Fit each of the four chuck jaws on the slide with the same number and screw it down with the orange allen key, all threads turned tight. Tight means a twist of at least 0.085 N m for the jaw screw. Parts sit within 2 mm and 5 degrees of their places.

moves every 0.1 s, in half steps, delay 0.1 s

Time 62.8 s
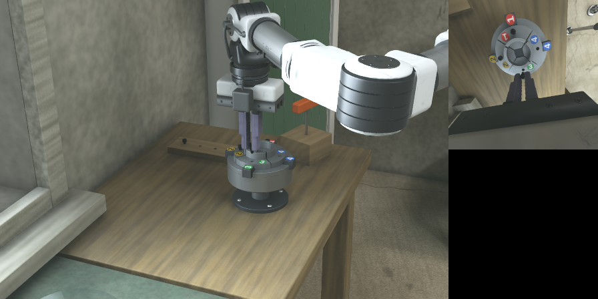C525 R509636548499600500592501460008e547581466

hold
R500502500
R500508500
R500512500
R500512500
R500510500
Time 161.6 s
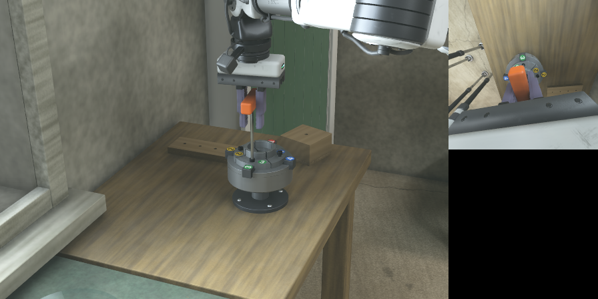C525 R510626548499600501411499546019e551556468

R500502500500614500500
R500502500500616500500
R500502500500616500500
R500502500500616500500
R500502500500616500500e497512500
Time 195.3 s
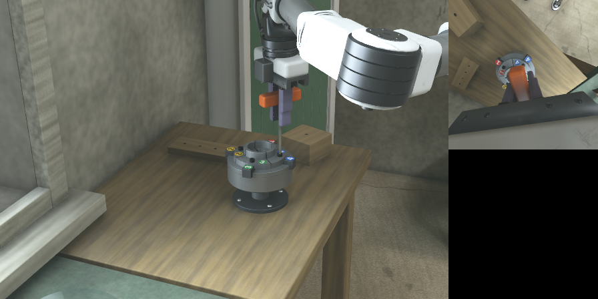C525 R523626554499600501542501409019e548572466

hold
hold
R500502500498494499500
R500502500498488499500
R500502500498490499500
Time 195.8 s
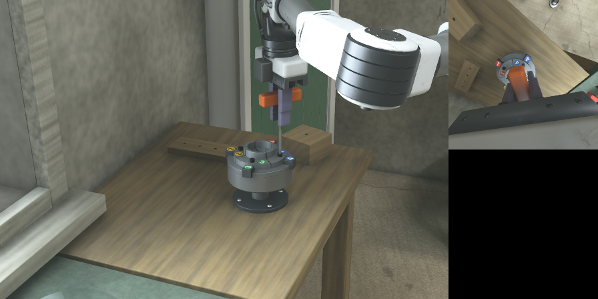C525 R523626554499600500545500410019e547572467

hold
hold
R500498500500492500500
R500492500500486500500
R500484500500488500500
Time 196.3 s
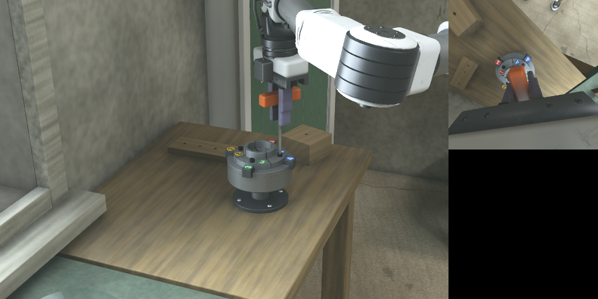C525 R523626554499600500551500414019e547571467

R502476501
R502474507
R506476518500498500500
R517486544500494500500
R526496573500490500500
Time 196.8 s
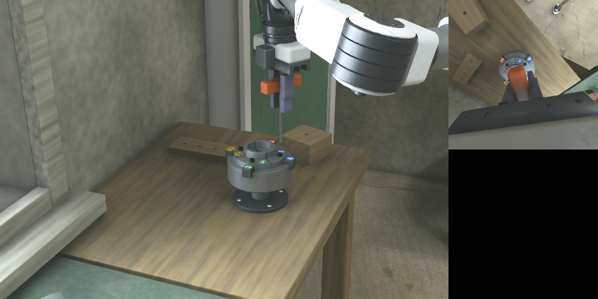C525 R524620558499600500555500416019e545567471

R536510595500486500500
R542520608500486500500
R543528612500486500500
R543530612502484501500
R542530610502484501500
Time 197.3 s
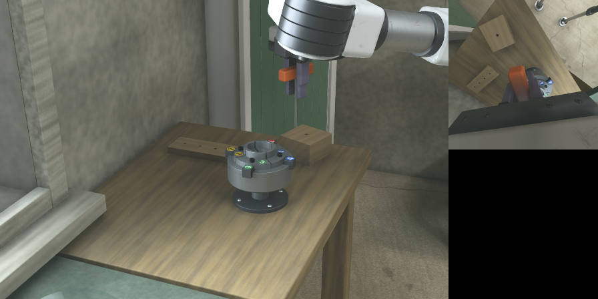C525 R535625587499600499565500424019e527563497

R540530606503486500500
R530530582503490500500
R519530551500494500500
R510524525500496500500
R502516510
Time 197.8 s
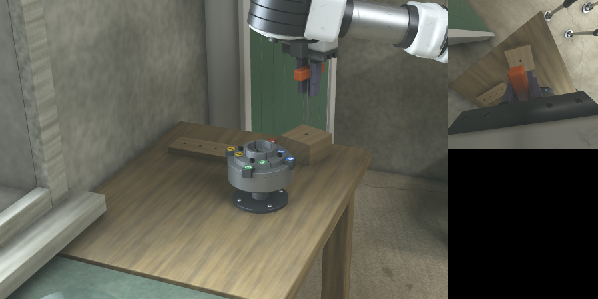C525 R542633606499600499572500430019e521564519

R499510502
hold
R500502500
hold
hold
hold
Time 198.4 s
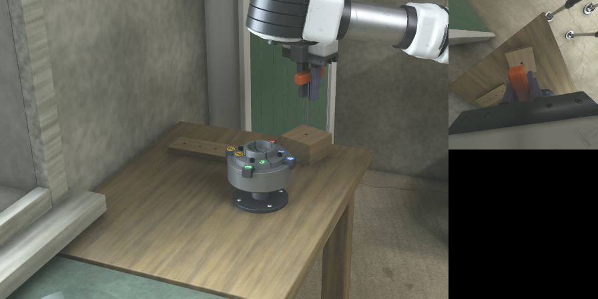C525 R542635606499600500572500430019e520565519

R500502500
R497506503503498500500
R495508503503496500500
R496510502
R499510502
R502510501
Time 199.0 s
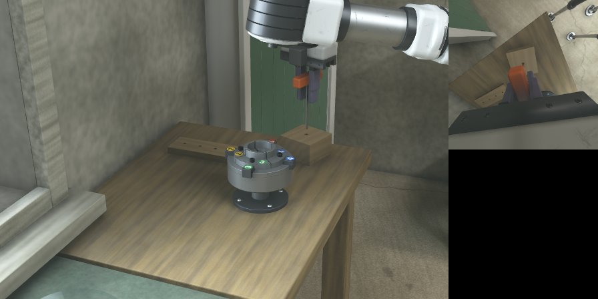C525 R541637607499600501573501431019e520567519

R500512500
R500512500
R500510500
R500510500
R500508500
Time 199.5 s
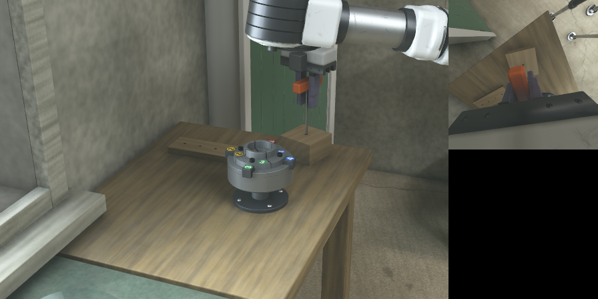C525 R541640607499600501573501431019e520568519

R500504500
hold
hold
R500510500
R500520500
R500530500
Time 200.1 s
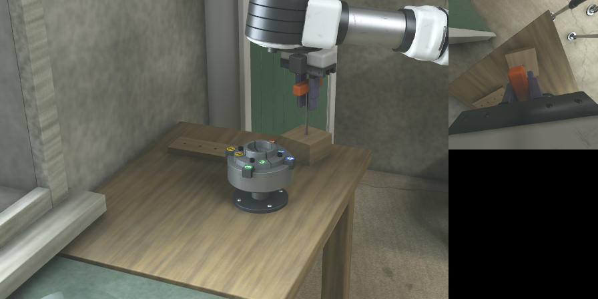C525 R541642607500600501573501432019e520569520

R500532500
R500532500
R500526500
R500518500
R500510500
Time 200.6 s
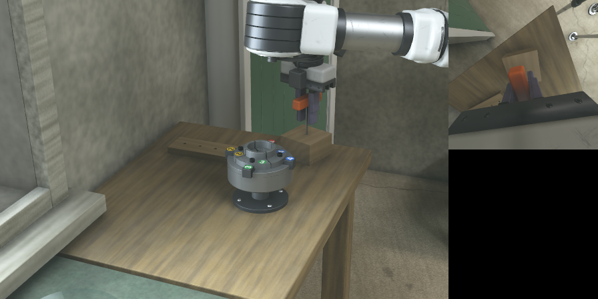C525 R541650607500600501573501432019e519573520

hold
hold
hold
R500500500500500500521
hold
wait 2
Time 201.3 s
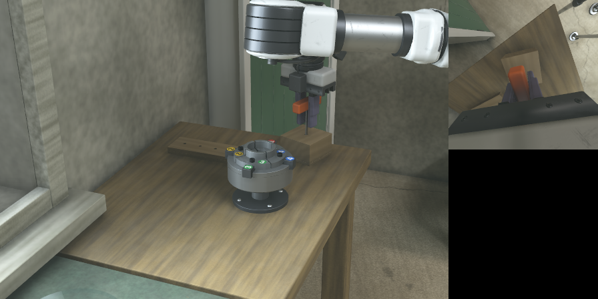C525 R541651607499600501573501432027e519573521

hold
hold
R500492500
R500480500
R500464500
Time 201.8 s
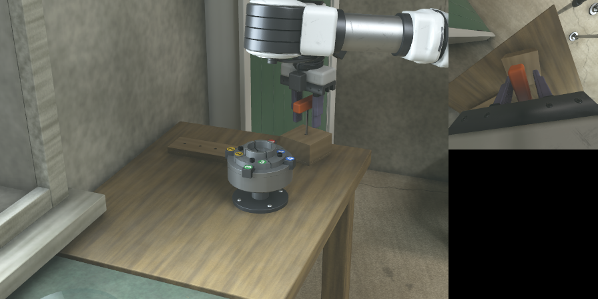C525 R541649607500600501573501432040e519572520

R500446500
R500434500
R498428499e507472492
R497424503506500505500
R496424505517500514500
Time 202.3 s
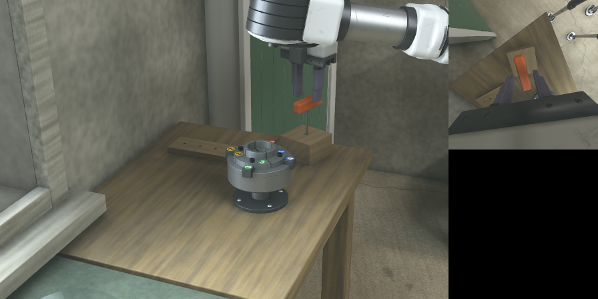C525 R541631607498600503573503431040e521564518

R493428508529500525500
R491438511539500534500
R490448512544500538500
R491456511544500538500
R492466509538500533500
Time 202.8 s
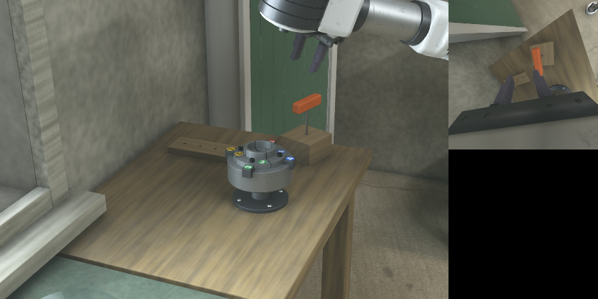C525 R539615609468588535565547440040e527557504

R495476506527500524500
R497486503515500513500
R500496503506500505500
hold
hold
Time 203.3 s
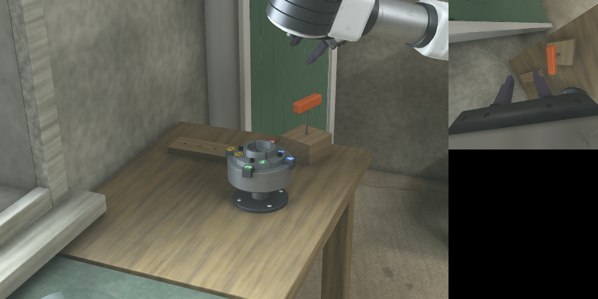C525 R538611610458578546558562448040e528558500

hold
hold
hold
hold
hold
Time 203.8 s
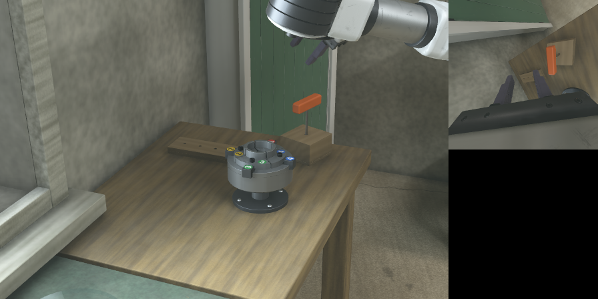C525 R538611610458578546558562448040e528558500

hold
hold
hold
hold
hold
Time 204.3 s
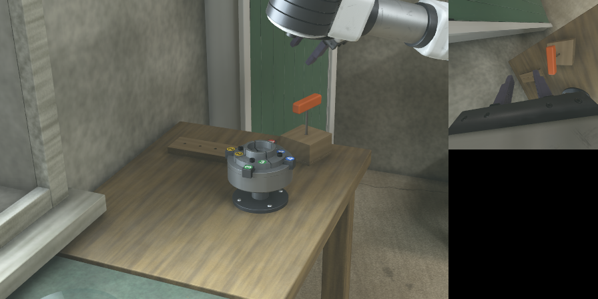C525 R538611610458578546558562448040e528558500

done
